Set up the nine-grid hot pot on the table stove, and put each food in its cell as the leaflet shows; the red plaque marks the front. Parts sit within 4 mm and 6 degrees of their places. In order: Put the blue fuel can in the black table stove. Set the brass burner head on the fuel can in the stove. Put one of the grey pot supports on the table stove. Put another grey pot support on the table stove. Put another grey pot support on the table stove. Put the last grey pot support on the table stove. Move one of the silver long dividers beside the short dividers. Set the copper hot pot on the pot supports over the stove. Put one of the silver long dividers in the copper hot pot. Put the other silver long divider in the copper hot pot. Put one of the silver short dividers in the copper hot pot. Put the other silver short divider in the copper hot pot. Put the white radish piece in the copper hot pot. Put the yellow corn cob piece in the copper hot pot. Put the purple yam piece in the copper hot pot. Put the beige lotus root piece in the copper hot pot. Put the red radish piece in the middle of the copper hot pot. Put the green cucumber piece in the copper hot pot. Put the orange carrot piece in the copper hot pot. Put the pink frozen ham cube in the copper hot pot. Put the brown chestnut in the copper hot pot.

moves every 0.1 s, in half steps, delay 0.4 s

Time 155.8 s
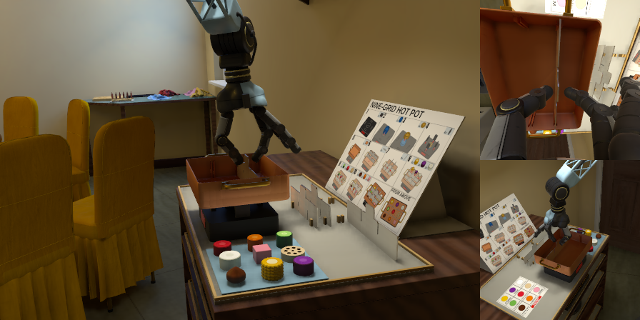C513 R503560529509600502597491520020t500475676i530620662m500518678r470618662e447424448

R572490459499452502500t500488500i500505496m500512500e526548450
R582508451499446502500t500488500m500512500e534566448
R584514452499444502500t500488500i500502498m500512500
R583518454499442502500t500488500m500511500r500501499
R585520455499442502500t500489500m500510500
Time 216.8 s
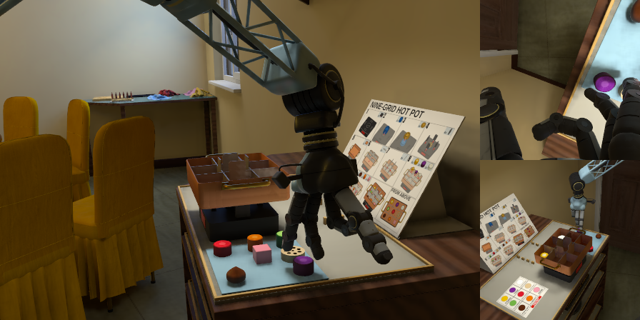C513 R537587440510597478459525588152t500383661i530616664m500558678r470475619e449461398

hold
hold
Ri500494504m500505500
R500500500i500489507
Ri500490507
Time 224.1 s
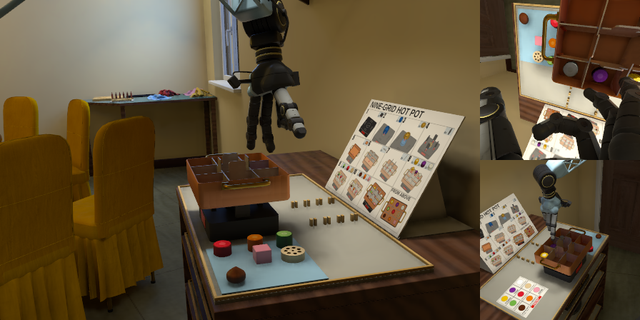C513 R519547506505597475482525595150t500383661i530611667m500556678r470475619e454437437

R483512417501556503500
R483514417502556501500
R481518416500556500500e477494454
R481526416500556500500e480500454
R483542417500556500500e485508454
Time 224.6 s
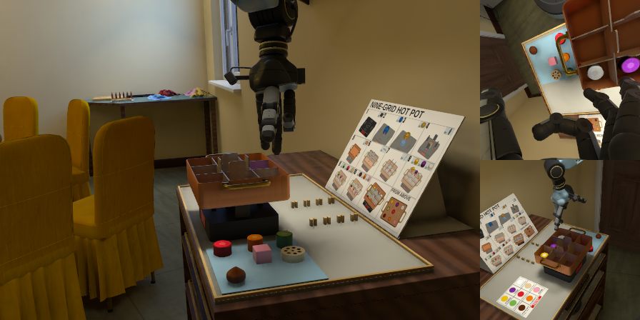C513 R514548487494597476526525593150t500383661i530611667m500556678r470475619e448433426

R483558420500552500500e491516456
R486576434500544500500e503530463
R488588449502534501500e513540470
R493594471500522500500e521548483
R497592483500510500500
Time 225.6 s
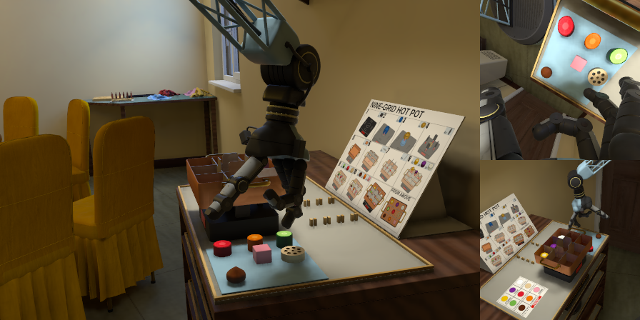C513 R508580458480597486579525556150t500383661i530611667m500556678r470475619e448445410

hold
Ri500504497m500494500
hold
hold
hold
hold
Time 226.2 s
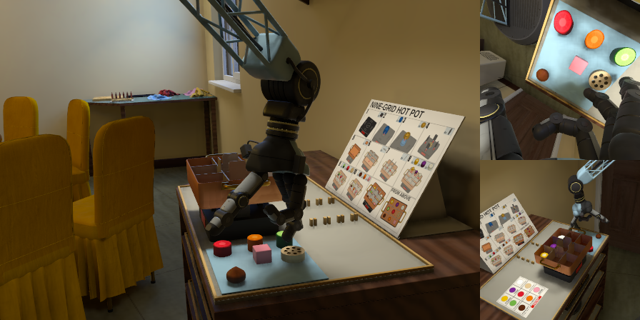C513 R508582458480597486579524556149t500383661i530612667m500555678r470475619e449446411

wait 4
R499522497
R501542496500498500500e513530494
R501546496
R501534498
R499522502
R499516502
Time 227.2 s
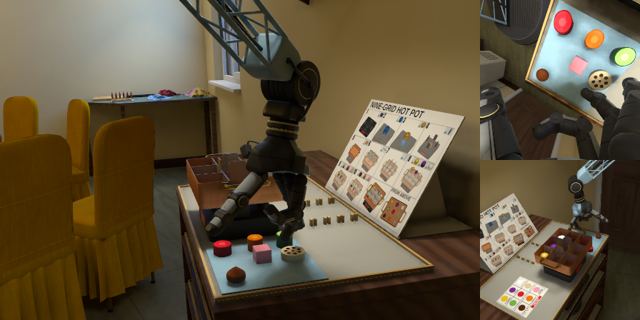C513 R508585458480597486579524556144t500383661i530615664m500551678r470475619e450449410

R500508500
hold
hold
Ri500487508m500504500
hold
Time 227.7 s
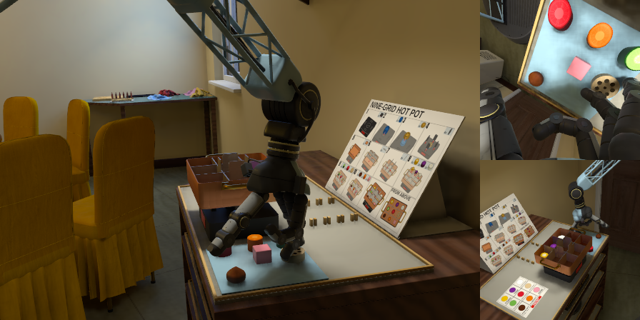C513 R508592458480597486578524557144t500383661i530615664m500551678r470475619e452453411

Ri500489507
Ri500488507m500506500
Ri500487507m500509500
Rm500513499
Rm500514500
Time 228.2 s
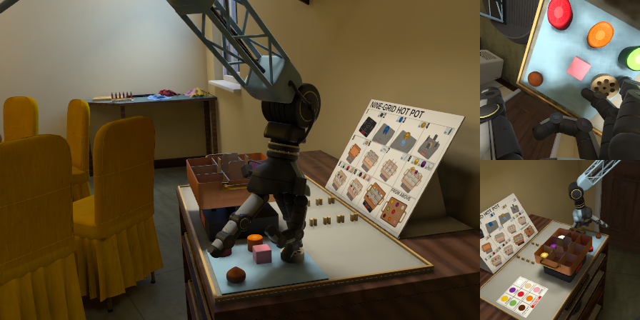C513 R508592458480597486578524557145t500383661i530608669m500551678r470475619e452452411

hold
Rm500515499
hold
hold
R500482500
R500458500
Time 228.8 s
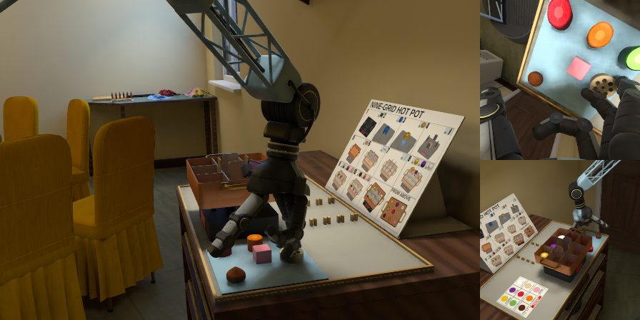C513 R508592458480597486578524557145t500383661i530606670m500552678r470475619e452452410

R500426500e476456496
R498406503e468446494
R495394508e463438497
R489390517e462434506
R478398533e465436513
R467410550499498502500e470440521
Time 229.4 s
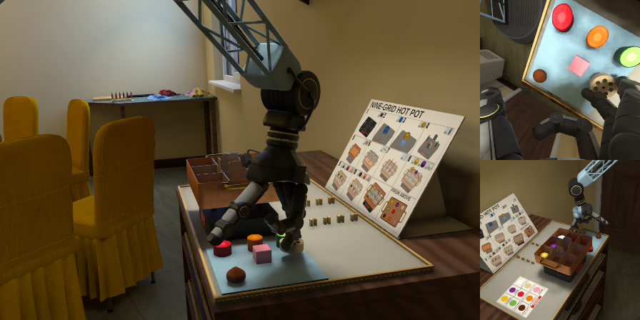C513 R508579458481597486578524557146t500383661i530607670m500552678r470475619e448444410

R454430570e479450529
R446450582499496502500e484458535
R441470590e494468539
R440484592502496501500e500476540
R443496587e505484539
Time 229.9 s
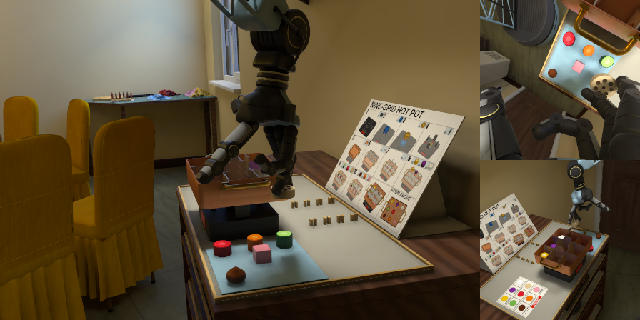C513 R503556466481597485578524558146t500383661i530607670m500552678r470475619e439428414

R451506575502498501500e510494535
R469520547
R488532518
R499524502
hold
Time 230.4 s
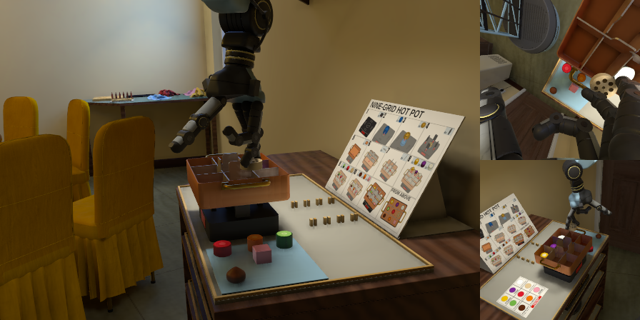C513 R487551490481597485576524560146t500383661i530607670m500552678r470475619e439422424

R500500500
hold
hold
hold
R500512500
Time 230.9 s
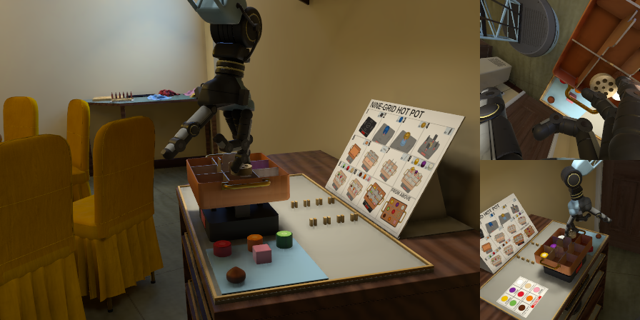C513 R485556492481597485576524560146t500383661i530607670m500552678r470475619e441424426

R502526501
R502540501
R500542500500498500500e521526502
R498542499e520528499
R500540500e518526502
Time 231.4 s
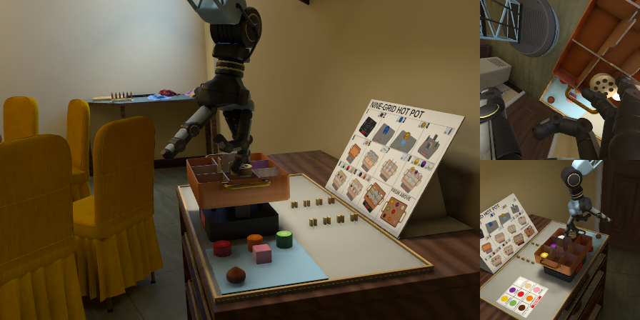C513 R485557492481597485576524560146t500383661i530607670m500552678r470475619e442425426

R500534500e514520504
R499526502e511514502
hold
R500504500
hold
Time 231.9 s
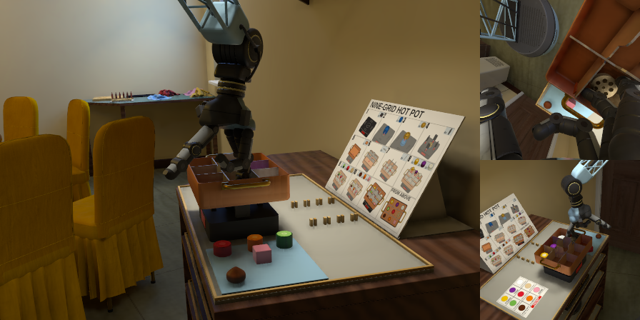C513 R485568492481597485576525561146t500383661i530607670m500552678r470475619e447432427

hold
hold
Ri500505497m500495500
Ri500508495m500492500
Ri500510493m500489500
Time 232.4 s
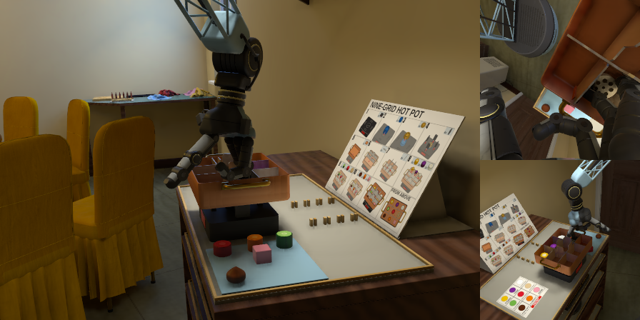C513 R485570492481597485576524561146t500383661i530607670m500552678r470475619e448432427

Ri500507495m500495500
Rm500497500
Ri500505496
Rm500498499
Ri500504497
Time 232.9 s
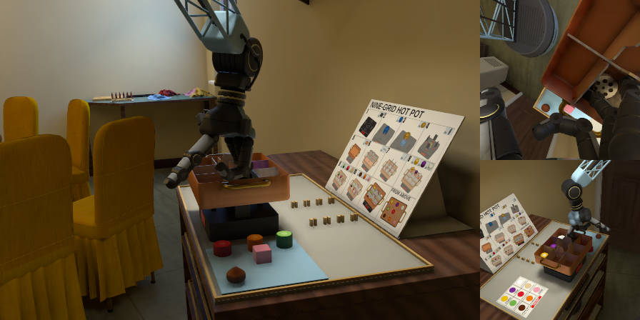C513 R485570492481597485575524561142t500383661i530611667m500548678r470475619e448432427

Ri500503498m500499499
Ri500502499
Ri500501500
Ri500499501m500498501
R500496500i500498502
R500482500i500498502
R498464499i500499500m500498501
R498442499i500500499e476468494
R500430500m500499500e471464493
R500426500m500498499e468462494
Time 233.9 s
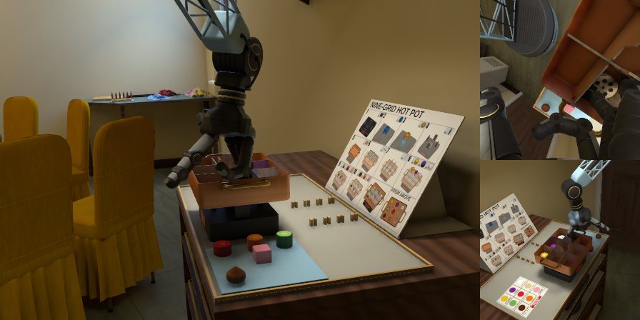C513 R486568492481597485576524561142t500383661i530610669m500548678r470475619e447432427

R499426497500498500500m500500499e466464494
R497432479499486502500i500501500e464466486
R496444455499470502500m500501500e461470472
R494472429499456502500m500501500e464480460
R491500415499446502500e468492450
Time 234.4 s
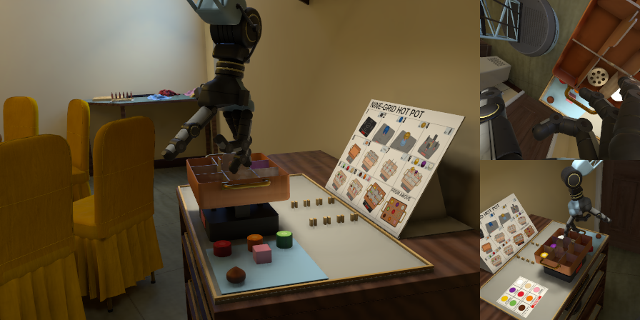C513 R485552492482597485575524561141t500383661i530610668m500547678r470475619e440422425

R492516411497442501500e469498449
R490522410497440501500e469500449
R489532411497442501500e472504448
R492548418497446501500e481514449
R495576442497462501500e507532464
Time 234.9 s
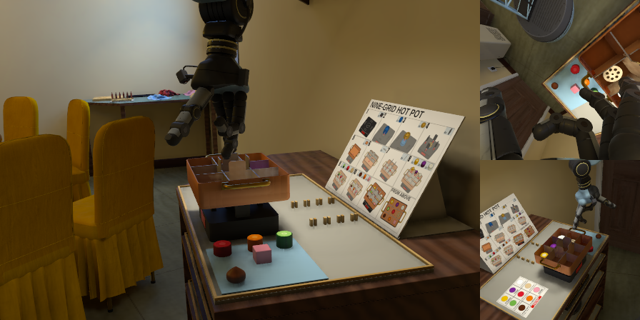C513 R484547475488597478546525585142t500383661i530611668m500548678r470475619e430418415

R496598469498480499500e534550481
R498606492498492499500e551560495
R498602499e554562502
R499580502e544550502
R499556502
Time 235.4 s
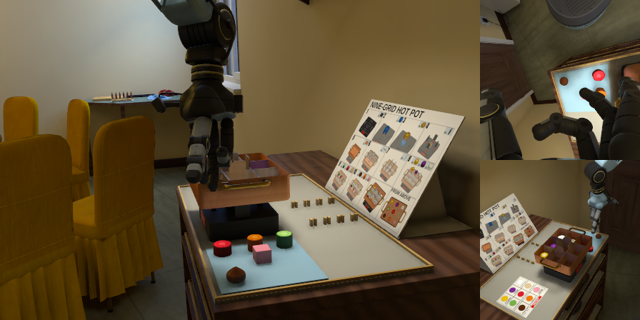C513 R482565457497596474510527596142t500383661i530611668m500548678r470475619e429424404

R499528502
hold
hold
hold
Ri500505497m500510500
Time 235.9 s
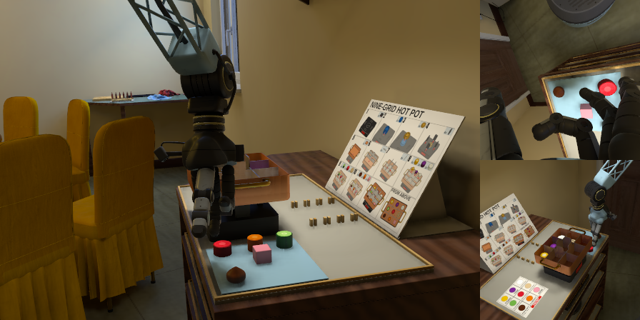C513 R482580457497596473509527596142t500383661i530611668m500548678r470475619e439435404

R500500500
Rm500508500
Ri500503497
Ri500504497
Ri500505496
Ri500505496
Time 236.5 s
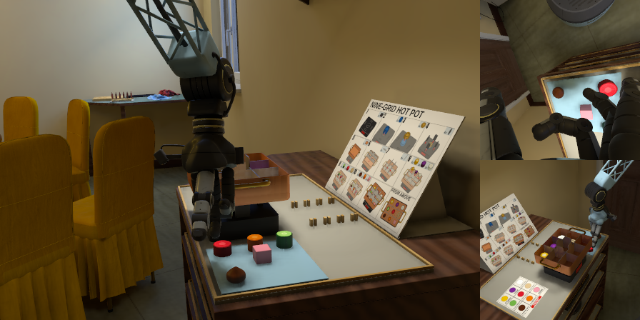C513 R482580457498596473509527596151t500383661i530616665m500557678r470475619e439435404

Ri500504497
Ri500501499
Ri500501499
Ri500502498
hold
